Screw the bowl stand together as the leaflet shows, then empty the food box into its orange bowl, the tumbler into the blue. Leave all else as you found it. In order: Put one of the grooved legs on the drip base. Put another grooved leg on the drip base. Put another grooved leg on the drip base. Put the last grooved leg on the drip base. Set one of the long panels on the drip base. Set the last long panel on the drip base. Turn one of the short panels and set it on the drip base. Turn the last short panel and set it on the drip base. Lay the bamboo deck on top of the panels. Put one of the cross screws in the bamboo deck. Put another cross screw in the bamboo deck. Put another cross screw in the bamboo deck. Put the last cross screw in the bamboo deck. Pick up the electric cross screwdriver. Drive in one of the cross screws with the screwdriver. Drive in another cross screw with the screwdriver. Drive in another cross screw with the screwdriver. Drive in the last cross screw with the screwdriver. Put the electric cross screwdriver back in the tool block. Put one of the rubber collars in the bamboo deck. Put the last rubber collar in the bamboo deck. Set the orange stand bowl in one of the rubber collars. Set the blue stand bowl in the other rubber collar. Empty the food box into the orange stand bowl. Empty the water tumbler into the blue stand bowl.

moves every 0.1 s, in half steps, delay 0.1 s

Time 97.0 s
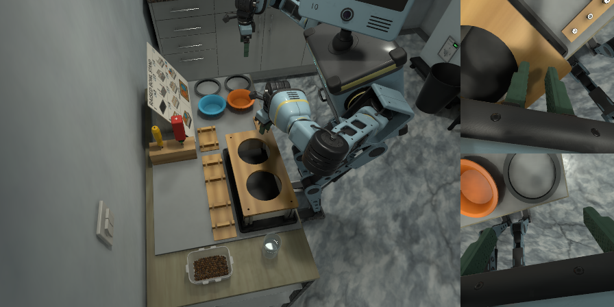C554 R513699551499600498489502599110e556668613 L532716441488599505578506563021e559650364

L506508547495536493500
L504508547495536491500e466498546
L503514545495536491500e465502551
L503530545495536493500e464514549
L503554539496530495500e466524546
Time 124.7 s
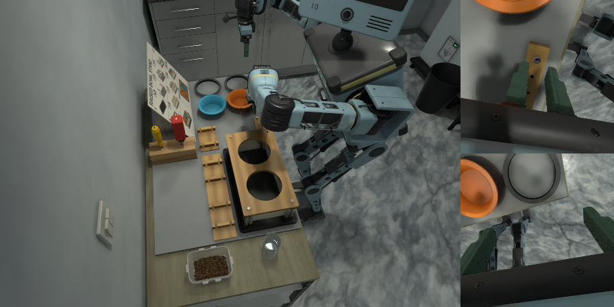C554 R513699552499600498489502599110e556668613 L530738486500600500598500517021e535662411

Le500502500
hold
hold
L497518499
L497532499499500498500
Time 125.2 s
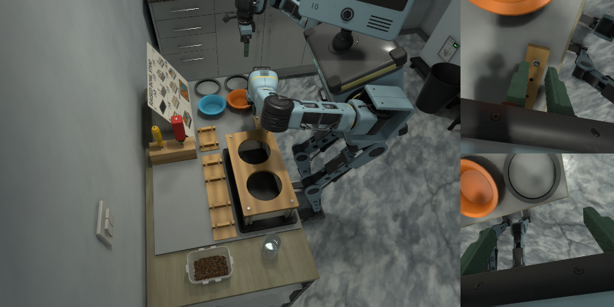C554 R513699552499600498489502599110e556668613 L530741486499600500599501517021e535664411

L499536498
L500530500
L500518500
hold
hold
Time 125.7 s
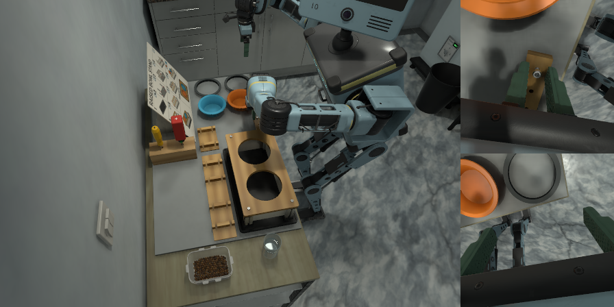C554 R513699552499600498489502599110e556668613 L530747486500600500599500517021e534668412

L500500500500500500478
hold
hold
hold
L500496500
L500478500
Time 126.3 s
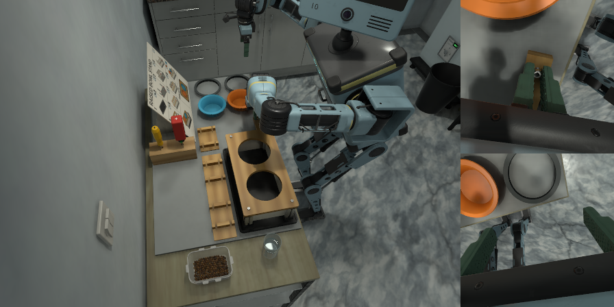C554 R513699552499600498489502599110e556668613 L530747486500600500599500517009e534668412

L501456496e505468490
L502432482e510452473
L505416466e514448457
L509418442500500500500e523452432
L513430423e528460418
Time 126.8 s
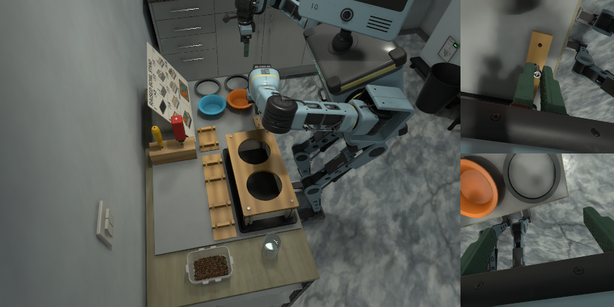C554 R513699552499600498489502599110e556668613 L530731481500600500599500517009e536659407

L513442412e534468411
L514442408e542470409
L515444410e547476411
L515448410e551482416
L513462412e553490417
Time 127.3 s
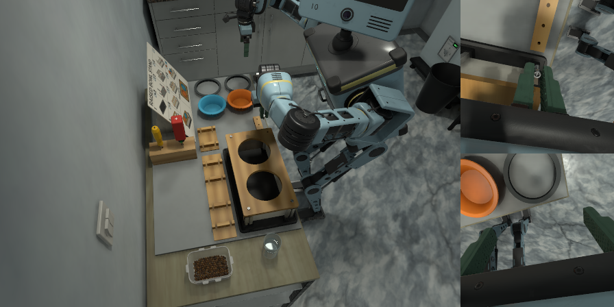C554 R513699552499600498489502599110e556668613 L533715457499600500599500517009e546650383

L512484421e549498429
L508512446
L503530478
L499524496
hold
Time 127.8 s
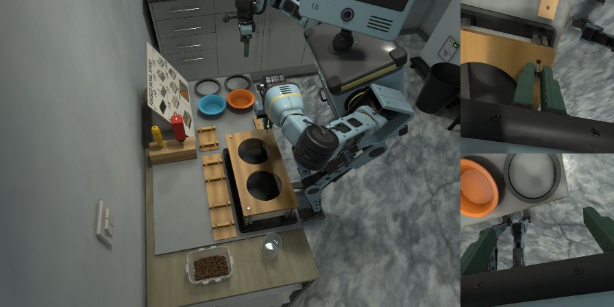C554 R513699551499600498489502599110e556668613 L535715443500600500599500517009e555651368

hold
hold
L502502499498498501500
L503506501497498503500
L503508501
L503508501498500501500
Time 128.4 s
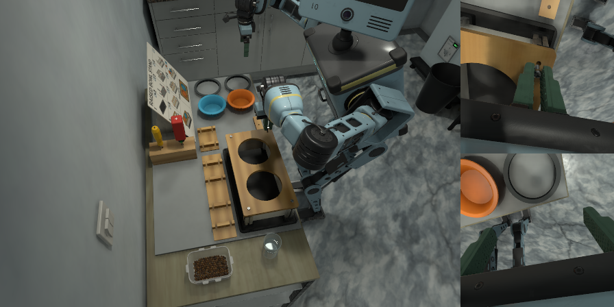C554 R513699552499600498489502599110e556668613 L535716443498600498598502518009e555651369

L502510499
L500510500
L500508500
L500508500
L500510500
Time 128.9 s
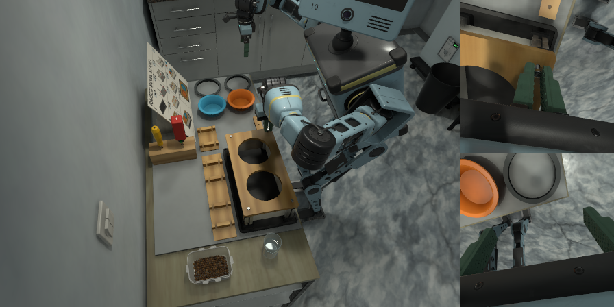C554 R513699552499600498489502599110e556668613 L536719443498600498598502518009e554653369

L500510500
L500508500
L500508500
L500506500
hold
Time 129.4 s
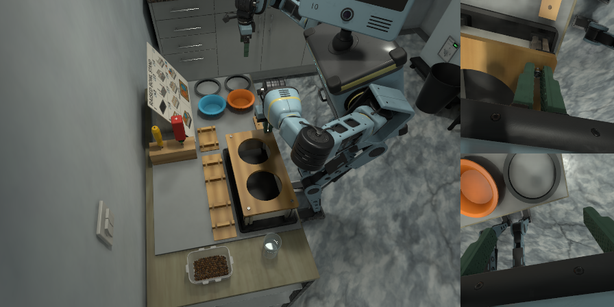C554 R513699552499600498489502599110e556668613 L536721443499600498598502518009e553654369

L500502500
hold
hold
L500502500500500500515
L500502500500500500512
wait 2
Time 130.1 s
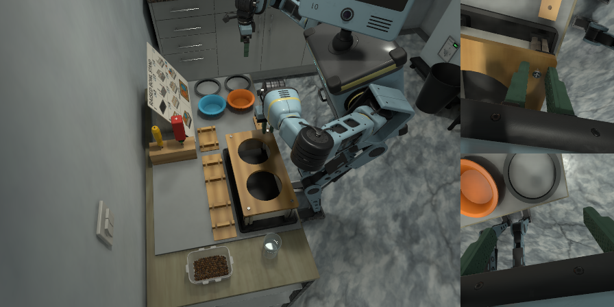C554 R513699552499600498489502599110e556668613 L536721443499600498598502518021e553654369

L502488499
L502468499
L501450491500492500500
L499442479500480500500e527470482
L499448466500472500500e534474475
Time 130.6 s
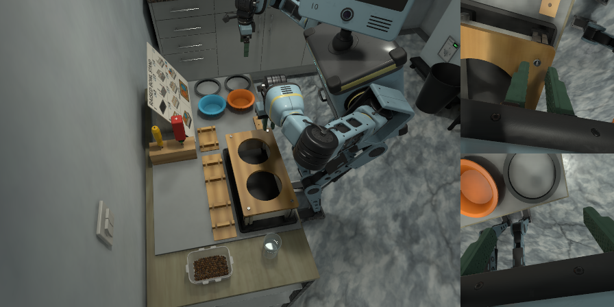C554 R513699552499600498489502599110e556668613 L536714442499600498598502522021e555651368

L500468458500466500500e535488468
L498482454502464499500e537496466
L498486454502464499500
L498484454500462500500
L499484456500464500500
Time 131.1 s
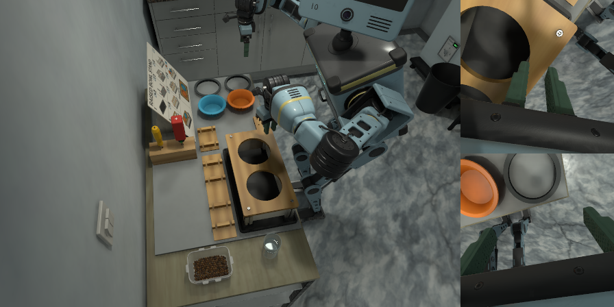C554 R513699551499600498489502599110e556668613 L535706430499600498586501552021e565648360

L498484454500464500500
L498484454500464500500
L498486454500462500500
L498486454500462500500
L498484454500462500500e535500479
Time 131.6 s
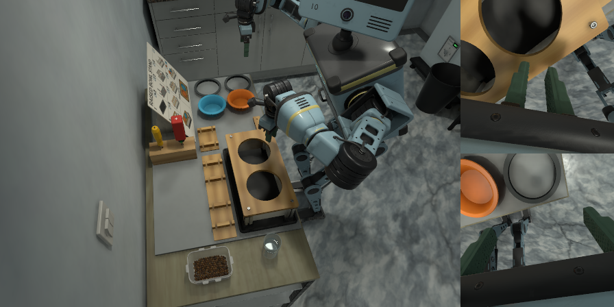C554 R513699552499600498489502599110e556668613 L535702418500600499563501578021e574649352

L498484454500464500500e536498481
L498486454500464500500
L498486454500464500500
L498484454500464500500
L498484454500464500500
